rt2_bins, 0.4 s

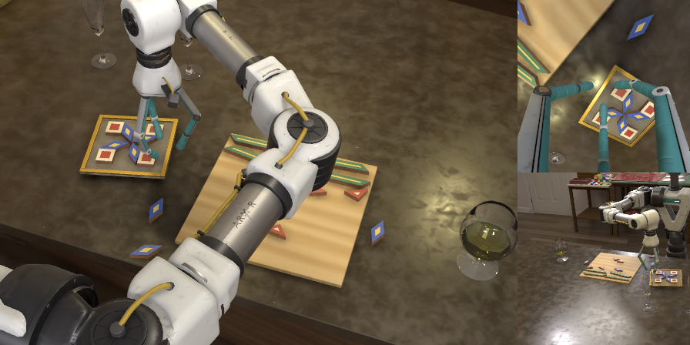R 601 57 874, 0 1 -100, -34 94 0, 43, tips 0 -28 200, 24 14 200, -24 13 199. Base. Camera -238 -502 1820, 64 28 -72, 40 -92 0

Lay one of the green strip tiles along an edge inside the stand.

0 171 66 128 127 128 151 193 128 128 128 128 128 128 128 128 128 128 128 128
